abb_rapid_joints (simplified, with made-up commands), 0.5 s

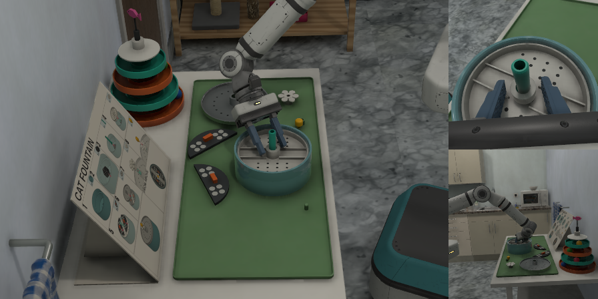R joints -37 64 71 54 73 46, 454 509 83, -62 50 -60, 64 77 -1, 48. Torso joints 545. Camera -81 1809 1241, 35 -69 -64, -91 -42 -5
MoveAbsJ [-36.7,64.3,71.2,54.1,73.0,45.8], v10, fine, tool0;
g_MoveTo 47.7;
Set_torso [545.2];

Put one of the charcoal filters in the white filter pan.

MoveAbsJ [-36.3,61.2,70.1,50.7,76.0,48.6], v80, fine, tool0;
